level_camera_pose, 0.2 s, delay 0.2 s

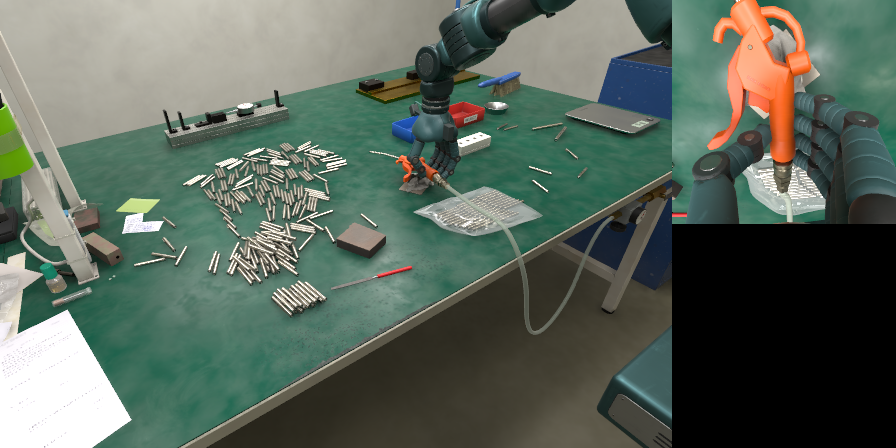R 201 456 879, 0 100 -1, 94 0 33, 18, tips 0 -20 144, 35 15 146, 12 15 146, -12 17 147, -35 14 146. Camera 513, -3 56 83, 100 5 0
R550614470500600499594500533018t500500500i500500500m500500500r500500500l500500500

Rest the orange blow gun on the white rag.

R551621470500600500594500533003t500524489i500491497m500491497r500490496l500492497
